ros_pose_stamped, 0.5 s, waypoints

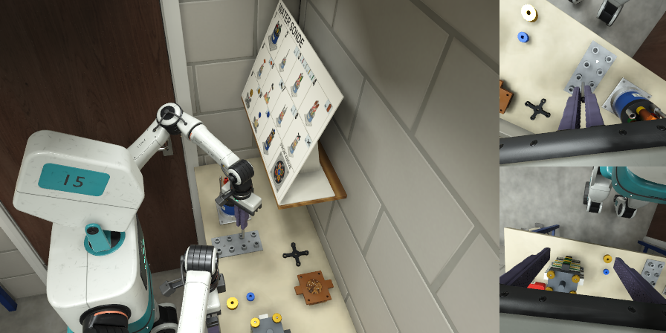R 295 -195 262, 0 0 -100, 0 100 0, 128. L 461 137 146, 0 0 -100, -60 80 0, 9. Base. Camera 280 -642 1254, 18 67 -72, 97 -25 1
right_pose: {position: {x: 0.2950, y: -0.1952, z: 0.2619}, orientation: {x: 0.000, y: -1.000, z: -0.001, w: 0.000}}
right_gripper: {position: 0.1280}
left_pose: {position: {x: 0.4610, y: 0.1375, z: 0.1457}, orientation: {x: -0.319, y: 0.948, z: 0.002, w: 0.001}}
left_gripper: {position: 0.0086}
base: {forward: 0.0000, left: 0.0000, turn_left: 0.000}

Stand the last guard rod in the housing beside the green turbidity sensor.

right_pose: {position: {x: 0.2950, y: -0.1948, z: 0.2620}, orientation: {x: 0.000, y: -1.000, z: 0.000, w: 0.000}}
left_pose: {position: {x: 0.4619, y: 0.2312, z: 0.2134}, orientation: {x: -0.539, y: 0.842, z: 0.000, w: -0.001}}
left_gripper: {position: 0.0000}
